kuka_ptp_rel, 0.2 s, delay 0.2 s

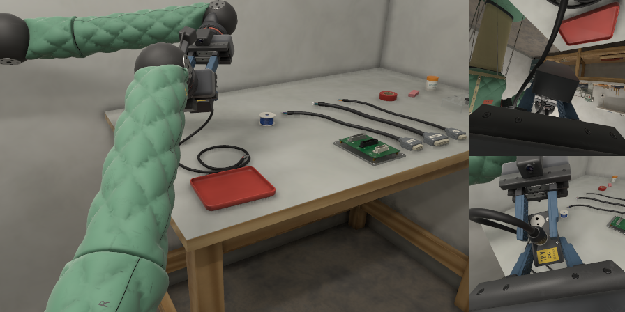R joints 39 33 -44 110 40 -50 7, 851 -45 175, 67 57 -46, 69 -72 11, 50. L joints 68 16 -63 60 124 -106 85, 851 -31 209, -70 -54 -46, 59 -80 5, 37. Torso joints 731. Camera 431 -714 417, 54 72 -44, 79 -61 -1

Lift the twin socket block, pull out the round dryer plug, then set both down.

R: GRIP(39.8)
L: PTP_REL {A1 0.05, A2 -0.14, A3 -0.02, A4 -0.23, A5 -0.02, A6 -0.11, A7 0.01}
L: GRIP(0.4)
